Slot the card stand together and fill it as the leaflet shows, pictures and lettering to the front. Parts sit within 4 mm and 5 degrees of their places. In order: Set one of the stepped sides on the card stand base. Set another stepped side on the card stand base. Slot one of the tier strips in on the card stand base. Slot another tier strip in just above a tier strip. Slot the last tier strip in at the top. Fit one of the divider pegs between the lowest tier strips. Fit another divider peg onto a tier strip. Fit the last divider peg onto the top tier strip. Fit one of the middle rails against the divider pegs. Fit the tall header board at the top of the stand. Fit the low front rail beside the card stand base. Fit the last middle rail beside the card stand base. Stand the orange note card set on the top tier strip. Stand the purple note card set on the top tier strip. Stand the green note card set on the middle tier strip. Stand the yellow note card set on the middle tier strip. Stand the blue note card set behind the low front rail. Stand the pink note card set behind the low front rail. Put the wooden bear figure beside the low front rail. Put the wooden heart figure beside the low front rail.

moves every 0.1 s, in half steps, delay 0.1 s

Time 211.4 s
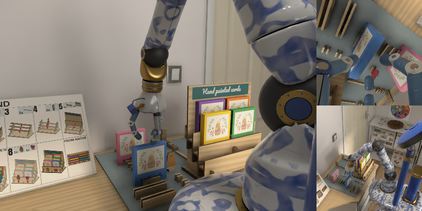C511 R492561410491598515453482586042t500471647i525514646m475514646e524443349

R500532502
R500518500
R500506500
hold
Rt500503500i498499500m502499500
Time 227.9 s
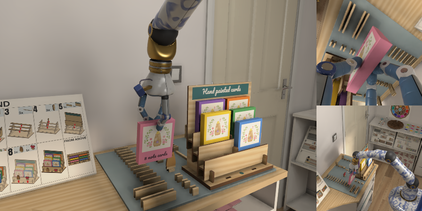C511 R500546399492599515453483586012t500478646i505509641m494508641e537456321

R597482466500502504500
R604482477502502502500
R608484493504502502500
R606488511508500503500
R605492527510498503500
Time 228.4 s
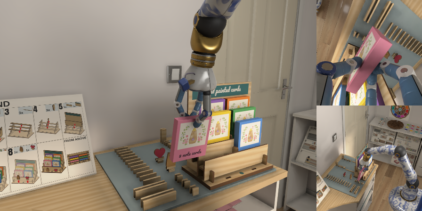C511 R526542393488598518455478587012t500478646i505509641m494508641e553444312

R603494540510498501500
R595500548510500501500
R575510547508500501500
R550516539504500502500
R524510522
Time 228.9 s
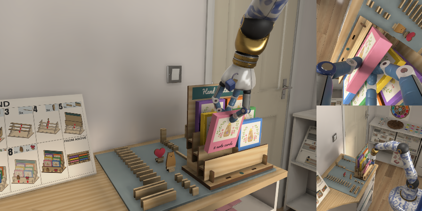C511 R552542404485595527454469584012t500478646i505509641m494508641e563444316

R509502505
hold
hold
R498500502
R496502504
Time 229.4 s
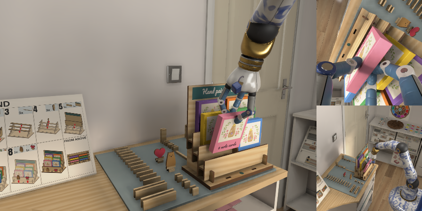C511 R555543407485595527455469583012t500478646i505509641m494508641e564445319

R494506505
R495508507498500500500
R495506507
R497506506500500498500
R497508506500500498500
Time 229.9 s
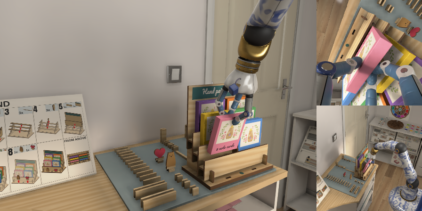C511 R554545408485595526455470584012t500478646i505509641m494508641e563446321

R497508506498500498500
R499508506
R498508504
R496508504498500500500
R496508504
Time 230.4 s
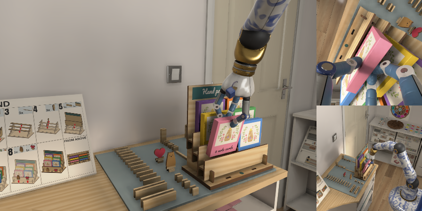C511 R553547410486596525454471584012t500478646i505509641m494508641e562448323

R498510504
R498508504500500498500
R498508504498500498500
R496510504
R498510504
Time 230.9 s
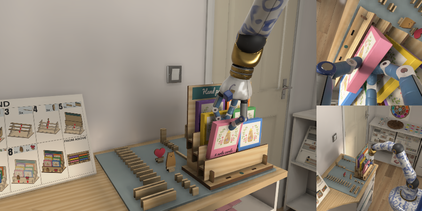C511 R553550411487596523454473585012t500478646i505509641m494508641e561450326

R498508504500500500500
R496508504
R496510504498500500500
R496510504i484485486m517485485
R499510506500500498500
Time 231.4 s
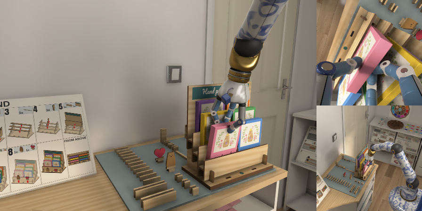C511 R552553412487597521454475585012t500478646i505509641m494509641e560452328

R498508504
hold
hold
hold
Rt500523488i485488488m515488488
Rt500513494i496494497m504494497
